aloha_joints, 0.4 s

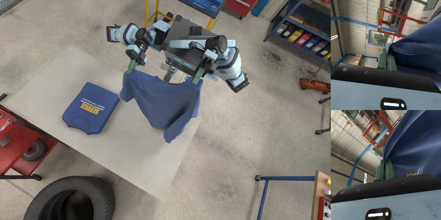R joints 136 41 -62 110 -130 79 -3, 584 -163 1346, 96 19 -19, -26 48 -84, 3. L joints 158 22 -66 75 -129 82 -42, 591 136 1525, 99 -3 -10, -10 -1 -99, 3. Torso joints 388. Base. Camera 979 119 2043, -40 -5 -91, -45 88 15
[2.756, 0.377, -1.156, 1.315, -2.255, 1.435, -0.741, 0.02, 2.381, 0.717, -1.077, 1.921, -2.265, 1.379, -0.060, 0.02, 0.388, 0.000, 0.000, 0.000]

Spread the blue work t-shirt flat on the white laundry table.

[2.743, 0.443, -1.137, 1.368, -2.218, 1.443, -0.771, 0.00, 2.515, 0.669, -1.091, 1.778, -2.208, 1.422, -0.323, 0.04, 0.388, 0.000, 0.000, 0.000]
